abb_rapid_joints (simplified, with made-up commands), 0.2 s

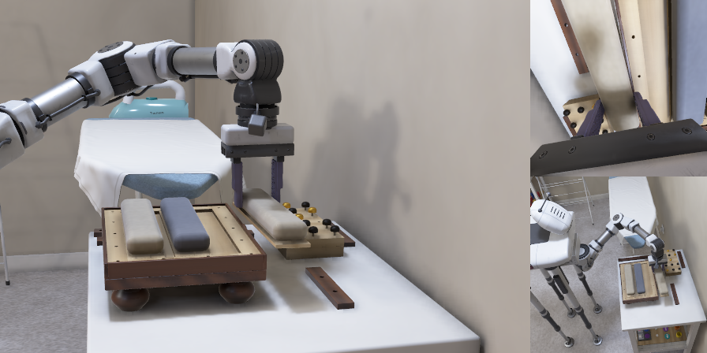R joints -41 112 83 100 68 92 -151, 719 -108 116, 2 0 -100, -100 0 -2, 52. Torso joints 487. Base. Camera 464 -1185 384, 24 95 -20, 97 -24 2
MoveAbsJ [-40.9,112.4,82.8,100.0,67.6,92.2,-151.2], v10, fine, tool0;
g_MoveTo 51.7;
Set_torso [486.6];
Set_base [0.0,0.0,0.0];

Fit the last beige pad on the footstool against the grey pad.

MoveAbsJ [-47.9,113.2,79.4,108.0,65.1,92.3,-152.8], v300, fine, tool0;
g_MoveTo 41.9;
